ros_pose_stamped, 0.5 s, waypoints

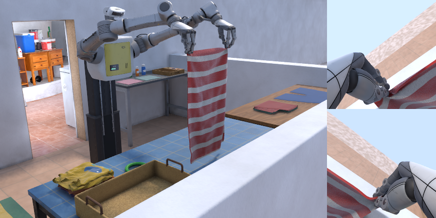R 892 -148 644, 14 0 -99, 99 1 14, 0, tips 17 42 135, 26 53 135, 7 55 136, -11 51 131. L 891 165 645, 15 0 -99, -99 0 -15, 0, tips 17 -44 134, 25 -55 136, 3 -55 135, -11 -51 131. Base. Camera 1906 -1326 810, -69 67 -28, 71 71 -3
right_pose: {position: {x: 0.8918, y: -0.1475, z: 0.6441}, orientation: {x: 0.703, y: 0.708, z: 0.051, w: 0.050}}
right_gripper: {position: 0.0000}
right_thumb: {thumb_x: 0.0171, thumb_y: 0.0421, thumb_z: 0.1347}
right_index: {index_x: 0.0261, index_y: 0.0530, index_z: 0.1354}
right_middle: {middle_x: 0.0067, middle_y: 0.0549, middle_z: 0.1359}
right_ring: {ring_x: -0.0112, ring_y: 0.0513, ring_z: 0.1315}
left_pose: {position: {x: 0.8913, y: 0.1655, z: 0.6445}, orientation: {x: -0.706, y: 0.705, z: -0.052, w: 0.053}}
left_gripper: {position: 0.0000}
left_thumb: {thumb_x: 0.0174, thumb_y: -0.0440, thumb_z: 0.1344}
left_index: {index_x: 0.0255, index_y: -0.0548, index_z: 0.1360}
left_middle: {middle_x: 0.0030, middle_y: -0.0554, middle_z: 0.1355}
left_ring: {ring_x: -0.0113, ring_y: -0.0512, ring_z: 0.1311}
base: {forward: 0.0000, left: 0.0000, turn_left: 0.000}

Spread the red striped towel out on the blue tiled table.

right_pose: {position: {x: 0.9154, y: -0.1451, z: 0.6427}, orientation: {x: 0.701, y: 0.705, z: 0.070, w: 0.075}}
right_thumb: {thumb_x: 0.0221, thumb_y: 0.0811, thumb_z: 0.1147}
right_index: {index_x: 0.0184, index_y: 0.0311, index_z: 0.1244}
right_middle: {middle_x: 0.0056, middle_y: 0.0424, middle_z: 0.1293}
right_ring: {ring_x: -0.0112, ring_y: 0.0508, ring_z: 0.1314}
left_pose: {position: {x: 0.9134, y: 0.1698, z: 0.6423}, orientation: {x: -0.705, y: 0.701, z: -0.073, w: 0.073}}
left_thumb: {thumb_x: 0.0224, thumb_y: -0.0809, thumb_z: 0.1153}
left_index: {index_x: 0.0191, index_y: -0.0312, index_z: 0.1241}
left_middle: {middle_x: 0.0052, middle_y: -0.0435, middle_z: 0.1289}
left_ring: {ring_x: -0.0113, ring_y: -0.0520, ring_z: 0.1311}
base: {forward: 0.0000, left: 0.0001, turn_left: 0.000}
